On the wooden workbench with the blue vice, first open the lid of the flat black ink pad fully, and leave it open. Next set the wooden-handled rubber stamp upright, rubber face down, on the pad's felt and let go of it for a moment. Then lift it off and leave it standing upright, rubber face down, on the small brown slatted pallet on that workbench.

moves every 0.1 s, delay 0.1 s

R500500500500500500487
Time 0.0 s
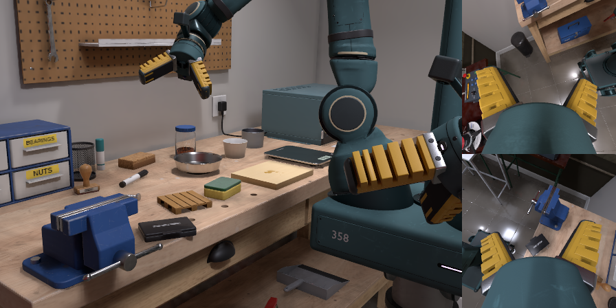C514 R475522493475565429403480516087e558445517 L543534367439563548578541547087e627461392

R500504499503496501500
R501509496508491502500
R501513494512487502500
R501513494513486502500
R501512495513485503500
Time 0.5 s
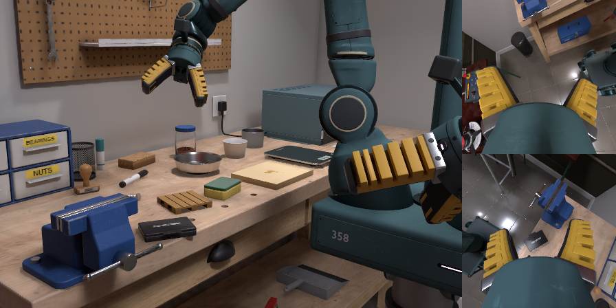C514 R475526492483573434403477499075e555445518 L543534367439563548578541547087e627461392

R501512495513485503500
R501512495513486503500
R501512496513486503500
R501511496513486503500
R501511496512486503500
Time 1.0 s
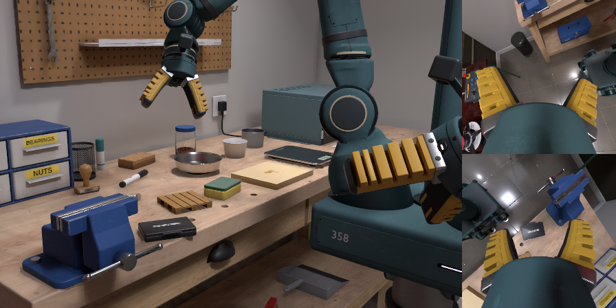C514 R476532489495587451409476467075e551446518 L543534367439563548578541547087e627461392

R501511495512486503500
R501511495513486502500
R501510496513486502500
R501510496513486503500
R501510496513485503500
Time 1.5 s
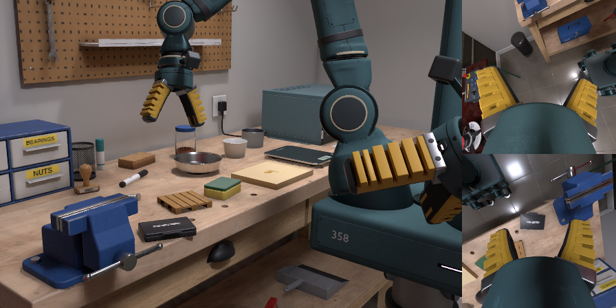C514 R476538487501596472422483440075e546447518 L543534367439563548578541547087e627461392

R501510496513486503500
R501510496512486503500
R501511496512486503500
R501511496513486503500
R500510496513486502500
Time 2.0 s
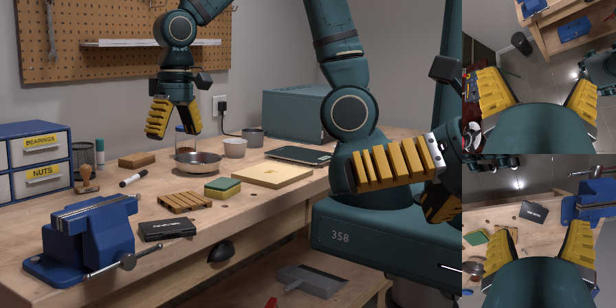C514 R476544485500600495442496419075e541448518 L543534367439563548578541547087e627461392

R500510496513486502500
R500510496512486503500
R501511496512485503500
R501511496513486503500
R501512496513486503500
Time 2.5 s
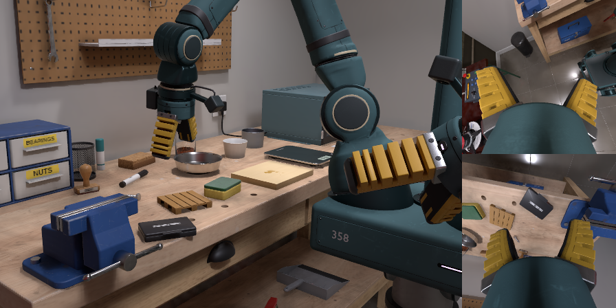C514 R477550483493598518466514407075e533450518 L543534367439563548578541547087e627461392

R500512496513486503500
R500512496513486503500
R500512496513485503500
R500513497512485503500
R500513497512486503500
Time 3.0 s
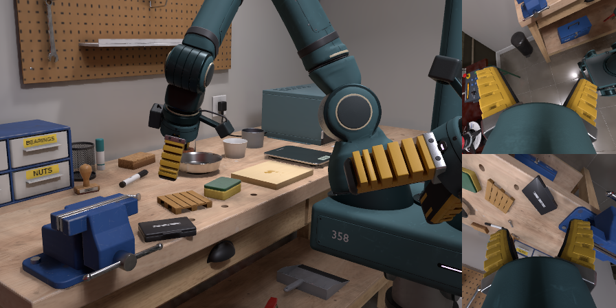C514 R477556481481591537490536407075e521455516 L543534367439563548578541547087e627461392

R499513498513486503500e475515494
R499515498513486503500
R499515499513486503500
R498515499513485503500
R497516501513486503500
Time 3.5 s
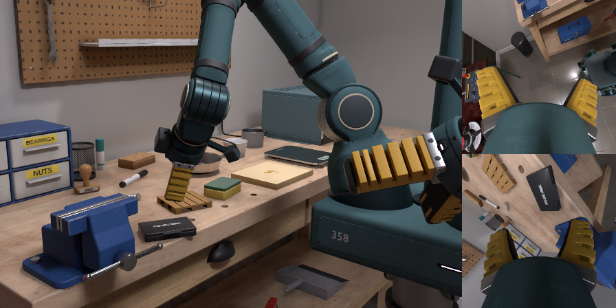C514 R476564480465579550511557418075e509463512 L543534367439563548578541547087e627461392

R496516503512486503500
R496516504512485502500
R495516505513485502500
R496515504512488503500
R497511503508491502500
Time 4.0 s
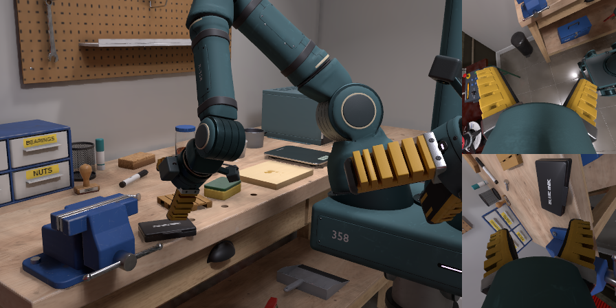C514 R474572481447565555527574439075e497472506 L543534367439563548578541547087e627461392

R498506502505494501500
hold
R500501500
hold
hold
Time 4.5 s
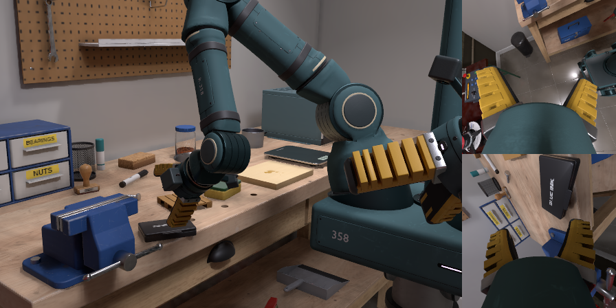C514 R473575482442560555530578446075e494476504 L543534367439563548578541547087e627461392

R500501501
R498508504
R496515508
R495520510e487517504
R495521510
R495517510
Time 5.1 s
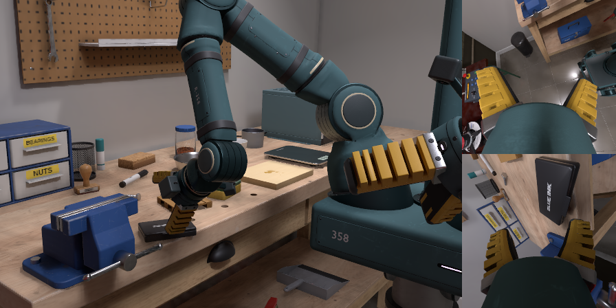C514 R472580485442560555530578446075e490481504 L543534367439563548578541547087e627461392

R495512510
R495508509
R497504507
R499501504
hold
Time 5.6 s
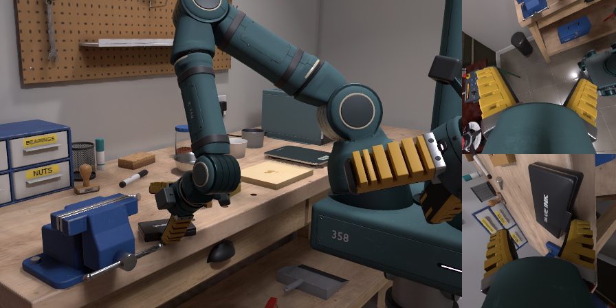C514 R469586490442560555530578446075e487485506 L543534367439563548578541547087e627461392

hold
hold
R500496498505500503500
R501492497511500505500
R501491496513499505500
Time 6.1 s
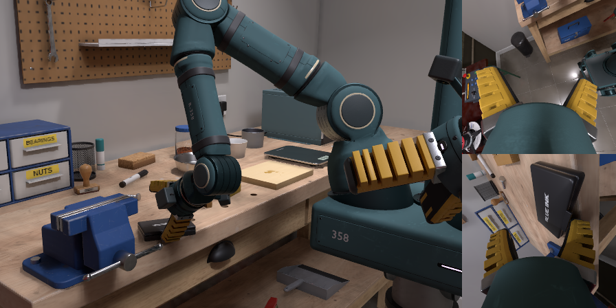C514 R469585490441556558528582450075e487486505 L543534367439563548578541547087e627461392

R501491498512500505500
R501492499510500505500
R501492499508500504500
R499490502505500502500
R498486505
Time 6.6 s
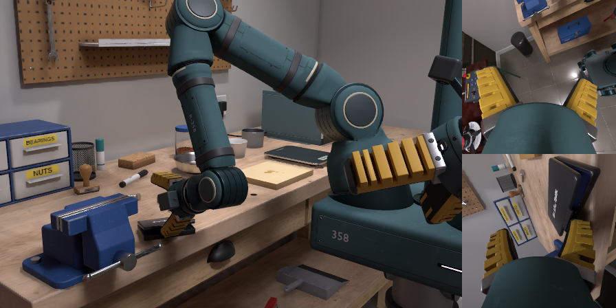C514 R470581489437540566522591466075e485489498 L543534367439563548578541547087e627461392

R497485507
R497487507
R498493504
hold
hold
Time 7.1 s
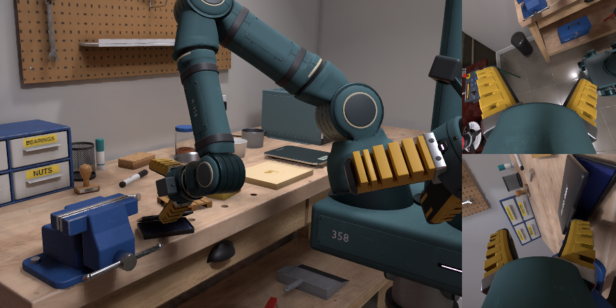C514 R468575491437539567521592466075e489483501 L543534367439563548578541547087e627461392

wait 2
R499506502
R499513503e492512502
R498515506
R497511508
R496499511
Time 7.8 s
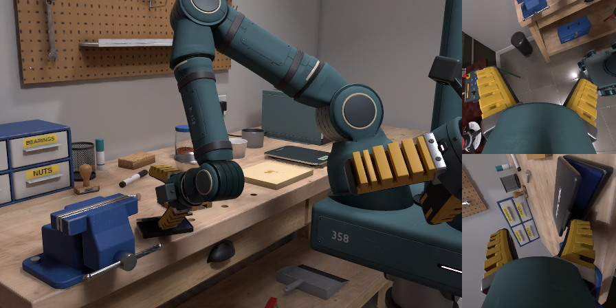C514 R468579493437539567521592466075e486487501 L543534367439563548578541547087e627461392

R495488513
R494481514501499498500
R492480515502498496500
R490484515503495493500
R487489515505492489500
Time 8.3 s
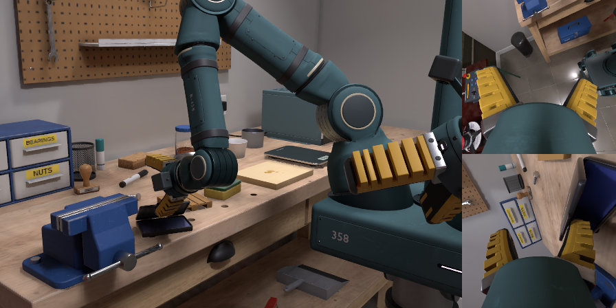C514 R465573500437540567524592468075e492479507 L543534367439563548578541547087e627461392

R486494516506491487500
R486498516507491486500
R486502516507491486500
R486505515506491486500
R486508516506491486500
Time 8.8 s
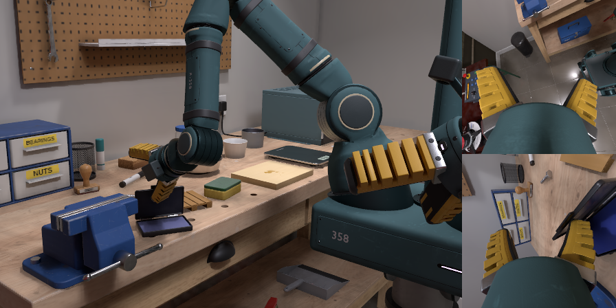C514 R458571508437548562549586483075e499472514 L543534367439563548578541547087e627461392

R487511516506491487500
R488513516506492488500
R489513514505493489500
R492510513503495493500
R494508511501497496500
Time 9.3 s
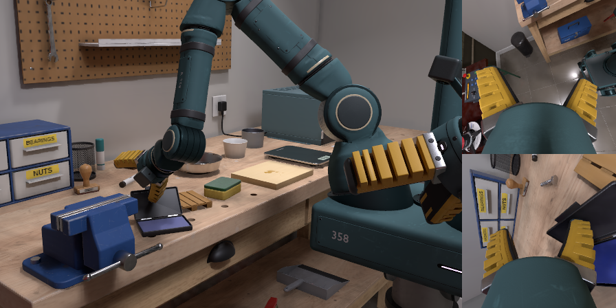C514 R451577516441556558569572501075e499472517 L543534367439563548578541547087e627461392

R497505506
hold
R500500500500500500500
hold
R500498499501499499489
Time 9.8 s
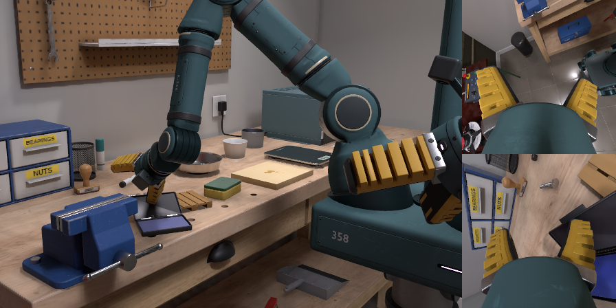C514 R449579519441557557572570504075e499473519 L543534367439563548578541547087e627461392

R501491496503496498500
R501484495506493496500
R495484503509490494500
R488489514511488492500
R483495522511488491500
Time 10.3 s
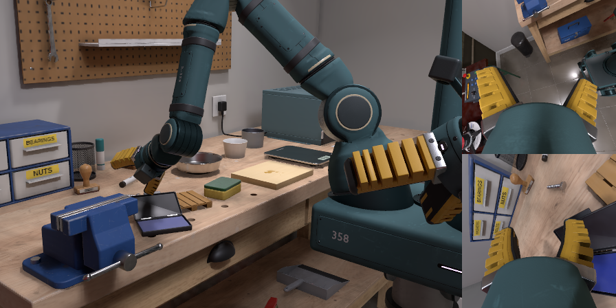C514 R449574519439556556575564516065e502470518 L543534367439563548578541547087e627461392

R482498524511487492500e503500511
R482498524511487492500
R481498525511487492500
R480499526511487492500
R481500526511487492500
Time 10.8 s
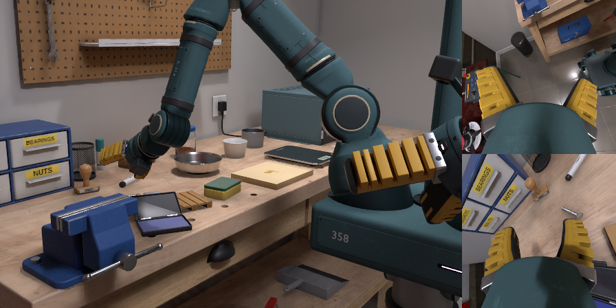C514 R439572531435555553576545546065e504469523 L543534367439563548578541547087e627461392

R481499527511487492500
R482499526511487492500
R481499525511487492500
R481500526511487492500
R481501526510488492500
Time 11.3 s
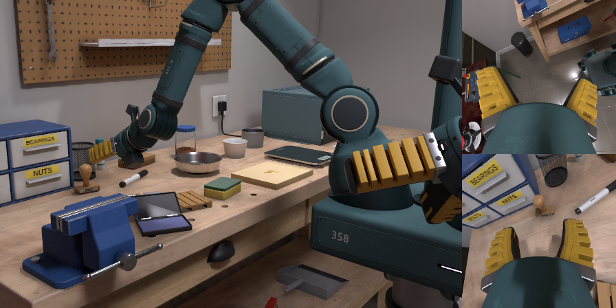C514 R429572546431555548567522571065e503471526 L543534367439563548578541547087e627461392

R481501524510488492500
R484504519509490494500
R489507512506493496500
R494505506503496498500
hold
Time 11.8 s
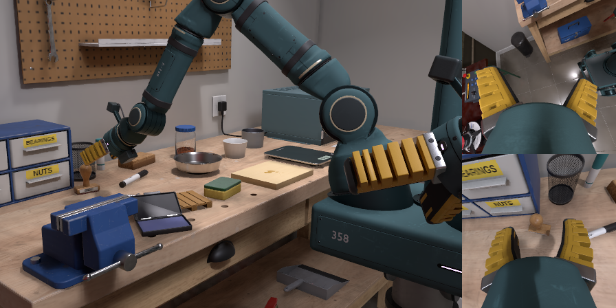C514 R420573557430556544553501585065e500475529 L543534367439563548578541547087e627461392

hold
hold
hold
R492509501
R484517502
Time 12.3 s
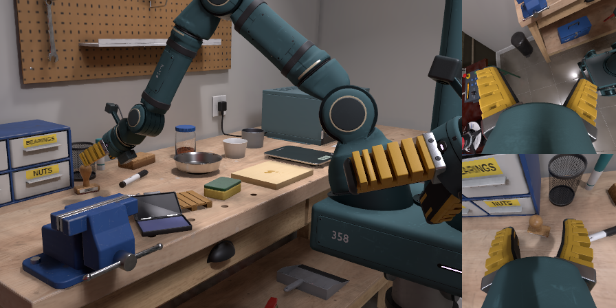C514 R419574557429556543552500585065e500476529 L543534367439563548578541547087e627461392

R480521504
R481518506
R485515508
R489511507
R493507504
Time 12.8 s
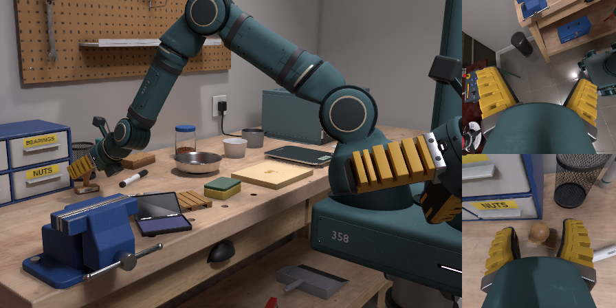C514 R410584560429556543552500585065e492486530 L543534367439563548578541547087e627461392

hold
R500499500
hold
R500500500500500500460
R500500500500500500460
R500500500500500500460
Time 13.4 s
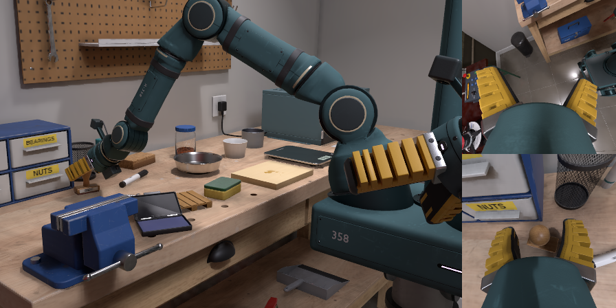C514 R409585561429556543552500585065e491488530 L543534367439563548578541547087e627461392

hold
hold
R500500500500500500460
R500500500500500500472
hold
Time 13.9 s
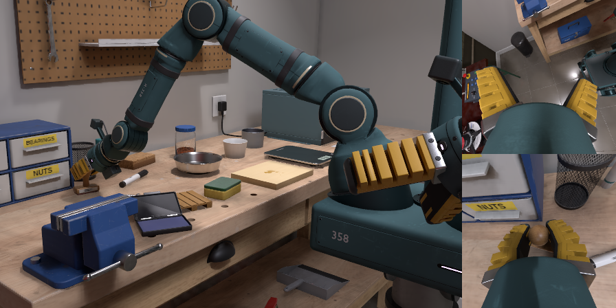C514 R409585561429556543552500585024e491488530 L543534367439563548578541547087e627461392

hold
hold
R500489500
R501476499
R508467492500501500500
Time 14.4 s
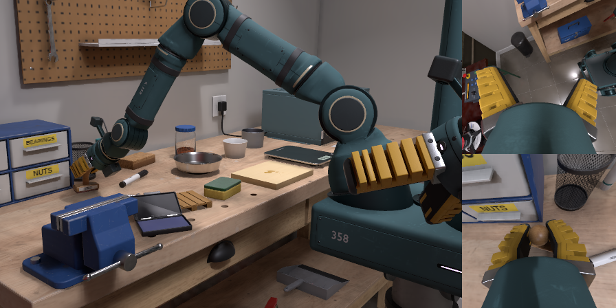C514 R409582561429556543552500585024e491487530 L542534367439563548578541547087e627461392

R517467484
R525476474500501500500
R532489467500502500500
R536497464
R537500462
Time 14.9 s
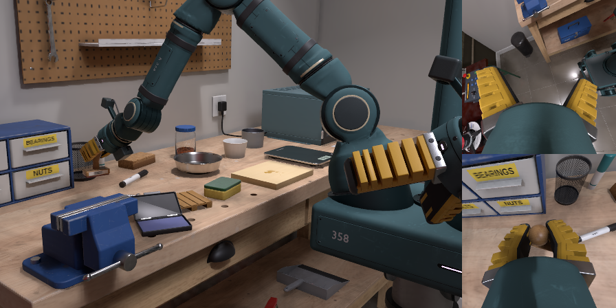C514 R421570549430556544554500584023e501473525 L543534367439563548578541547087e627461392

R537501463500501500500
R537501463500502500500
R537500463
R537501462500501499500
R538501462500502499500
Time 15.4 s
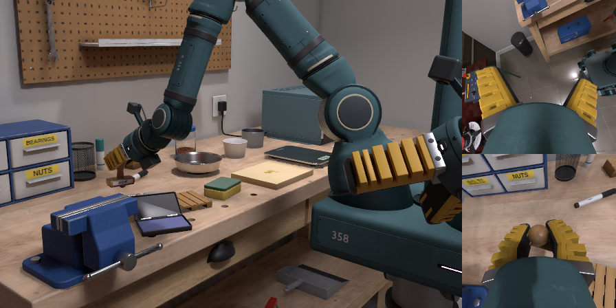C514 R440569529431556546555500583023e507466520 L543534367439563548578541547087e627461392

R538501462
R537501462500501500500
R536502464500501500500e496501489
R534505466500502500500
R530509469
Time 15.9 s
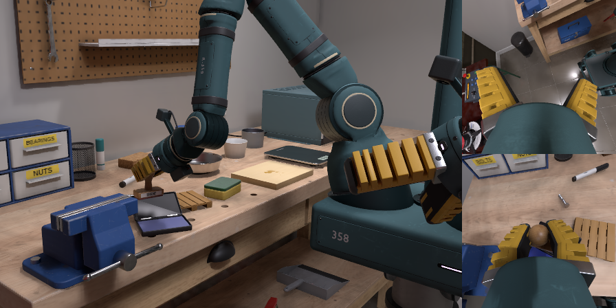C514 R460570509432556547557500582023e508463514 L543534367439563548578541547087e627461392

R519514479
R508517492
R502512499
hold
hold
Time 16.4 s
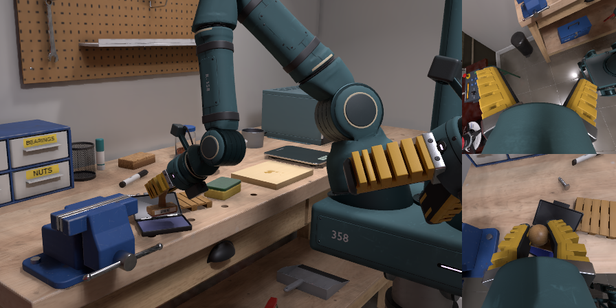C514 R467576502433556548558500581023e501469507 L543534367439563548578541547087e627461392

hold
hold
hold
R500506499
R500512499500501500500
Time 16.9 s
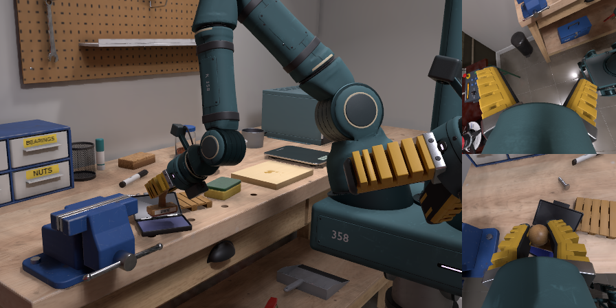C514 R467576502433556548558500581023e501469507 L543534367439563548578541547087e627461392

R499513499
R499511499
R500508500
R501505500
R500503500
